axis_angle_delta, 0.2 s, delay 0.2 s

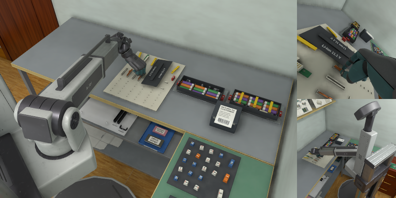R 605 308 36, 1 0 -100, 43 -90 0, 0, tips 21 41 121, 21 56 121, 6 36 87, -9 31 79, -18 32 70. Base. Camera -8 -618 1030, 40 55 -73, 80 -60 -2

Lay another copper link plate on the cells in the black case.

position: 0.0 0.0 0.0; thumb: 0.0 0.2 0.0; index: -0.1 -1.1 -0.4; middle: 0.0 0.0 0.0; ring: 0.0 0.0 -0.1; little: 0.1 0.0 0.0
base: 0.0 0.0 0.0
